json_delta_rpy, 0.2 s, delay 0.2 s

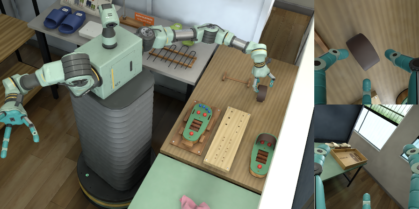R 206 -621 1342, 77 -63 -7, -64 -77 -1, 142, tips 0 -82 147, 71 41 147, -71 41 147. L 565 632 914, 29 14 -95, 86 40 32, 78, tips 0 47 147, 41 -23 147, -41 -23 146. Base. Camera 964 -829 2268, -41 52 -75, 76 65 4

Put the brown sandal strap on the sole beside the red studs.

{"left": {"position": {"x": 0.4, "y": -0.3, "z": -4.2}, "rotation": {"roll": 0.2, "pitch": -0.1, "yaw": 0.0}}}
